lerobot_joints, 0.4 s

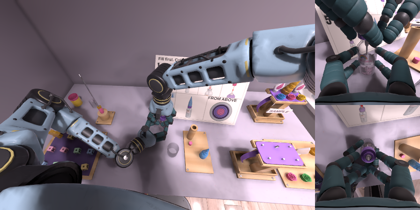R joints 124 -12 -127 88 133 -56 163, 389 87 110, 0 -1 -100, 3 -100 1, 34, tips 19 -25 130, 19 26 131, -19 10 127, -19 -9 126. L joints 64 50 -130 126 -57 -72 -151, 406 86 47, 89 -44 -15, -44 -90 0, 33, tips 18 24 131, 19 -25 131, -19 -26 131, -19 25 130. Torso joints 626. Base. Head 17 52. Camera 125 24 559, 59 18 -79, 29 -96 0
{"right_j1.pos": 124.2, "right_j2.pos": -11.9, "right_j3.pos": -126.6, "right_j4.pos": 88.5, "right_j5.pos": 133.2, "right_j6.pos": -55.7, "right_j7.pos": 162.9, "right_grip.pos": 31, "right_thumb_x.pos": 18.8, "right_thumb_y.pos": -24.7, "right_thumb_z.pos": 129.7, "right_index_x.pos": 18.6, "right_index_y.pos": 25.7, "right_index_z.pos": 131.3, "right_middle_x.pos": -18.6, "right_middle_y.pos": 9.7, "right_middle_z.pos": 126.5, "right_ring_x.pos": -18.6, "right_ring_y.pos": -9.3, "right_ring_z.pos": 126.1, "left_j1.pos": 64.3, "left_j2.pos": 49.7, "left_j3.pos": -130.2, "left_j4.pos": 126.4, "left_j5.pos": -57.4, "left_j6.pos": -71.7, "left_j7.pos": -151.0, "left_grip.pos": 30, "left_thumb_x.pos": 18.2, "left_thumb_y.pos": 23.9, "left_thumb_z.pos": 130.7, "left_index_x.pos": 18.6, "left_index_y.pos": -25.5, "left_index_z.pos": 131.0, "left_middle_x.pos": -18.6, "left_middle_y.pos": -26.3, "left_middle_z.pos": 130.9, "left_ring_x.pos": -18.6, "left_ring_y.pos": 25.1, "left_ring_z.pos": 130.5, "t1.pos": 625.8, "forward.pos": 0.0, "left.pos": 0.0, "turn_left.pos": 0.0, "pan.pos": 16.9, "tilt.pos": 51.9}

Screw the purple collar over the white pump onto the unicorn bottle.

{"right_j1.pos": 121.4, "right_j2.pos": -9.5, "right_j3.pos": -124.5, "right_j4.pos": 88.2, "right_j5.pos": 128.6, "right_j6.pos": -57.9, "right_j7.pos": 146.2, "right_grip.pos": 38, "right_thumb_x.pos": 18.8, "right_thumb_y.pos": -28.8, "right_thumb_z.pos": 130.7, "right_index_x.pos": 18.6, "right_index_y.pos": 29.8, "right_index_z.pos": 131.2, "right_middle_x.pos": -18.6, "right_middle_y.pos": 27.6, "right_middle_z.pos": 130.8, "right_ring_x.pos": -18.6, "right_ring_y.pos": -27.3, "right_ring_z.pos": 130.4, "left_j1.pos": 64.3, "left_j2.pos": 49.6, "left_j3.pos": -130.1, "left_j4.pos": 126.3, "left_j5.pos": -57.0, "left_j6.pos": -71.6, "left_j7.pos": -151.0, "left_grip.pos": 16, "left_thumb_x.pos": 18.7, "left_thumb_y.pos": 4.2, "left_thumb_z.pos": 124.0, "left_index_x.pos": 19.6, "left_index_y.pos": 6.5, "left_index_z.pos": 118.0, "left_middle_x.pos": -18.1, "left_middle_y.pos": 7.2, "left_middle_z.pos": 115.9, "left_ring_x.pos": -17.6, "left_ring_y.pos": -6.9, "left_ring_z.pos": 115.6, "t1.pos": 625.7, "forward.pos": 0.0, "left.pos": -0.1, "turn_left.pos": 0.0, "pan.pos": 16.9, "tilt.pos": 51.8}
